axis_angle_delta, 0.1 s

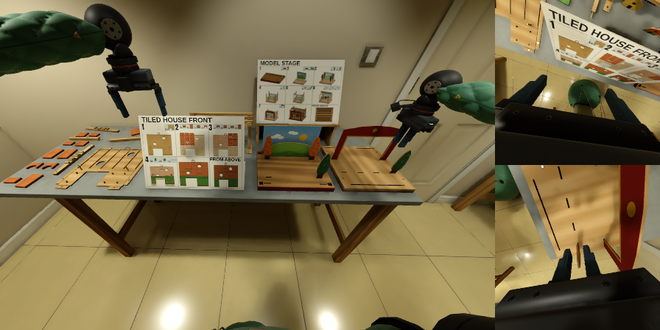R 642 -661 159, 0 1 -100, 99 -12 0, 22. L 687 274 299, 0 0 -100, 0 -100 0, 110. Base. Camera 144 -10 518, 75 -7 -65, -9 -100 0

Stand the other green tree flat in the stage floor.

right position: -1.3 -4.5 0.0; rotation: -1.00 -0.06 -0.05 0.3
left position: 0.0 0.0 0.0; rotation: -0.78 -0.62 -0.08 0.1
base: 0.0 0.0 0.0
